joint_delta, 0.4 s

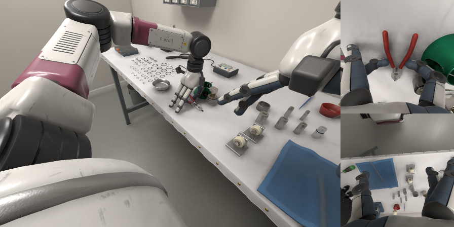R joints 170 0 67 93 -30 -76 -19, 453 78 219, -1 0 -100, 0 100 0, 126, tips 0 -76 145, 23 102 129, 0 74 147, -23 102 129. L joints 146 60 47 94 106 77 26, 603 422 8, -2 0 -100, 100 1 -2, 33, tips 0 26 129, 23 -90 140, 0 -24 130, -23 -93 137. Torso joints 95. Camera 229 67 385, 45 60 -66, 80 -60 0

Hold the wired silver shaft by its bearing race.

R500500500500500501500500t500501500i500500500r500500500 L524501507498510526497485t500497499i500495497m500503500r500499499
